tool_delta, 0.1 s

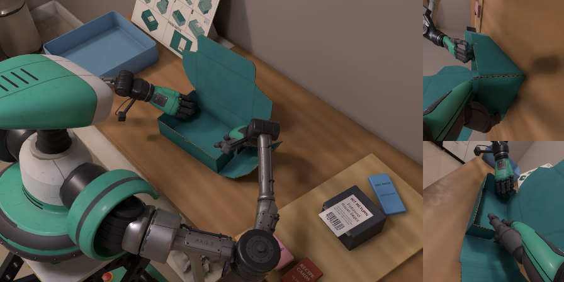R 14 1101 877, 3 100 -5, -49 5 87, 0, tips 65 96 80, 23 73 101, 5 76 107, -13 70 102, -31 63 88. L -164 1121 1100, 47 71 52, -75 1 66, 18, tips 15 -35 124, 21 -69 125, 4 -67 125, -12 -64 122, -28 -64 110. Base. Camera 1157, -5 76 65, 100 6 0

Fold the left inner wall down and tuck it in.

R500499503501500500500t500500500i500499501m500500500r500500501l500500499 L499500499500500500482t503474488i499515496m500507498r500505498l500498500 B500500500
